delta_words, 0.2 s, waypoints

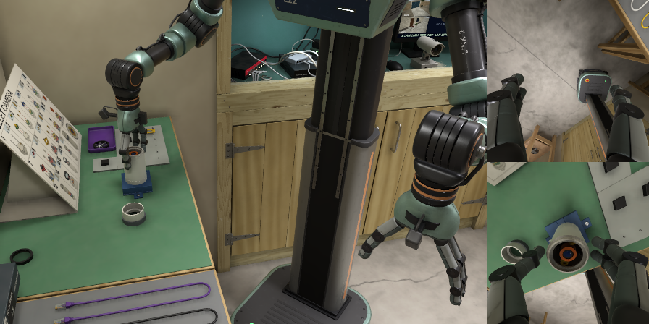R -282 684 1114, 0 100 0, 16 0 99, 71, tips 0 -45 146, 12 44 147, -12 44 147. L 276 538 547, 0 100 0, -82 0 58, 126, tips 0 75 145, 12 -74 147, -12 -74 147. Base. Camera 1627, 1 53 85, 100 -3 0

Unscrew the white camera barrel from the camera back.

R down 1 tipaway 0 open 1t500500500i500501500m500500500 L right 0 B500500500
